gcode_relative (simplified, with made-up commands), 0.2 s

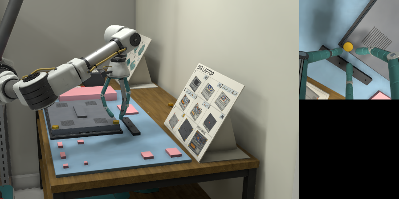R 560 -405 75, 0 0 -100, -13 99 0, 34, tips 0 -23 200, 20 11 199, -20 12 200. Base. Camera 228 -1886 553, 28 92 -27, 96 -29 1

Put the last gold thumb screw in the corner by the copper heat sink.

G91 G1 X29.2 Y27.1 Z2.0 A-0.4 B0.1 C13.4 S33.4
